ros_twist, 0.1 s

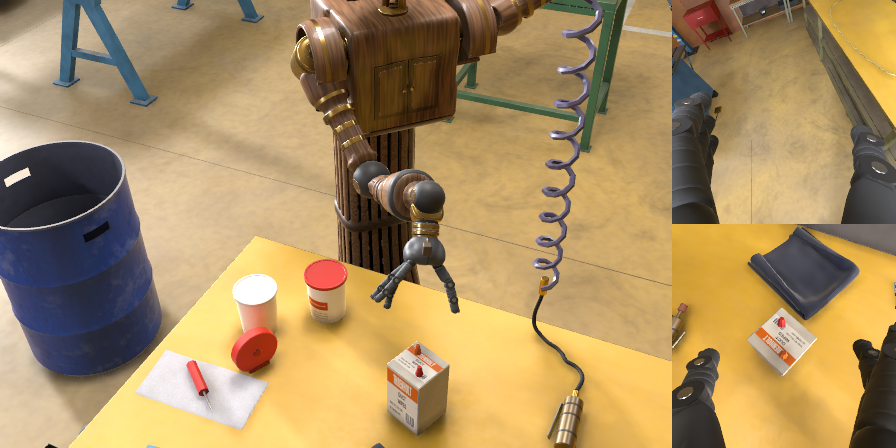R 787 -224 303, 62 -30 -72, -34 -94 11, 126, tips 0 -73 145, 23 97 134, 0 74 146, -23 102 129. L 455 633 714, 60 62 -50, 53 -78 -33, 126, tips 0 76 145, 23 -74 147, 0 -74 147, -23 -74 147. Camera 1876 -725 1493, -75 22 -63, 31 95 -4

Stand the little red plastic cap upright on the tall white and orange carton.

right_twist: {linear: {x: 0.010, y: 0.007, z: -0.004}, angular: {x: 0.00, y: 0.00, z: 0.00}}
right_gripper: {position: 0.126}
right_thumb: {thumb_x: 0.000, thumb_y: 0.000, thumb_z: 0.000}
right_index: {index_x: 0.000, index_y: 0.000, index_z: 0.000}
right_middle: {middle_x: 0.000, middle_y: 0.000, middle_z: 0.000}
right_ring: {ring_x: 0.000, ring_y: 0.000, ring_z: 0.000}
left_twist: {linear: {x: 0.000, y: 0.000, z: 0.000}, angular: {x: 0.00, y: 0.00, z: 0.00}}
left_gripper: {position: 0.126}
left_thumb: {thumb_x: 0.000, thumb_y: 0.000, thumb_z: 0.000}
left_index: {index_x: 0.000, index_y: 0.000, index_z: 0.000}
left_middle: {middle_x: 0.000, middle_y: 0.000, middle_z: 0.000}
left_ring: {ring_x: 0.000, ring_y: 0.000, ring_z: 0.000}
